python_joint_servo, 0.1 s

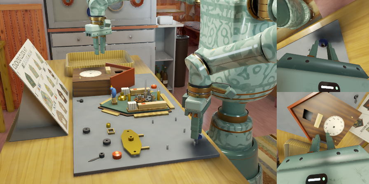R joints 100 40 -104 83 -114 96 -111, 539 -249 175, 0 0 -100, 83 56 0, 21. L joints 88 73 -117 129 88 -78 45, 311 318 48, 0 1 -100, 63 78 0, 29. Torso joints 387. Base. Camera 641 1027 475, -20 -91 -36, -98 21 -1
right.servo_j([1.752, 0.692, -1.812, 1.446, -1.983, 1.680, -1.942])
right.gripper.move(0.021)
left.servo_j([1.544, 1.270, -2.046, 2.252, 1.538, -1.370, 0.790])
left.gripper.move(0.029)
torso.move(0.387)
base.move(0.000, 0.000, 0.000)

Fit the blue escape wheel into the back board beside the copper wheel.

left.servo_j([1.543, 1.272, -2.046, 2.253, 1.537, -1.370, 0.789])
left.gripper.move(0.000)
